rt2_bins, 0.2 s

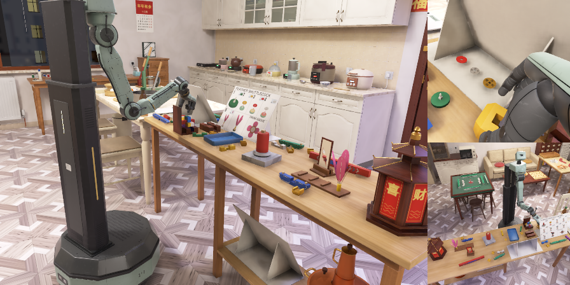R 619 -46 97, 4 31 -95, 100 3 5, 47, tips 19 11 148, 19 101 150, 8 52 90, -13 49 80. Base. Camera -921 -1446 556, 76 57 -31, 60 -80 2

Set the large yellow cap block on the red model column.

0 131 126 111 128 127 128 151 128 128 128 128 128 128 128 128 128 128 128 128 128 128 128
